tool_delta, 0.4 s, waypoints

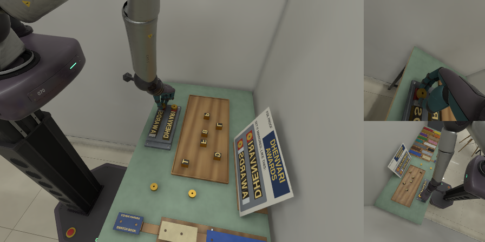R -81 559 621, 0 100 0, 40 0 92, 19, tips 10 28 124, 23 61 125, 6 62 125, -10 42 56, -22 42 51. Base. Camera 610, 1 73 68, 100 -1 0

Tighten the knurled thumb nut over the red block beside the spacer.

R500501500501500494513t505496500i500508501m500506500r500498504l500499504 B500500500
